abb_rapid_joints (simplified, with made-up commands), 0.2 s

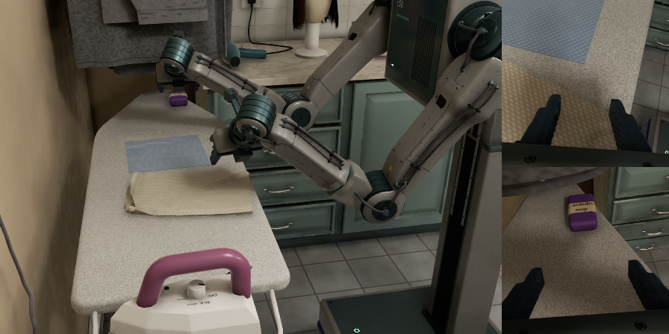R joints 44 -7 79 -63 -114 66, 675 -336 987, -4 -76 -64, -100 5 0, 88. L joints 27 -9 105 35 -110 -54, 598 47 935, 20 -67 -72, -97 -25 -4, 50. Torso joints 719. Camera 764 1209 1482, -17 -88 -44, -98 19 0
T_ROB_R: MoveAbsJ [44.4,-7.3,79.0,-62.8,-114.1,65.6], v10, fine, tool0;
T_ROB_R: g_MoveTo 87.8;
T_ROB_L: MoveAbsJ [26.5,-9.2,104.8,35.1,-110.3,-54.5], v10, fine, tool0;
T_ROB_L: g_MoveTo 50.2;
Set_torso [718.7];

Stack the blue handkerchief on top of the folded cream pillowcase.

T_ROB_R: MoveAbsJ [44.4,-7.3,79.1,-62.9,-114.1,65.6], v10, fine, tool0;
T_ROB_L: MoveAbsJ [30.2,-9.2,98.6,36.4,-109.5,-61.8], v150, fine, tool0;
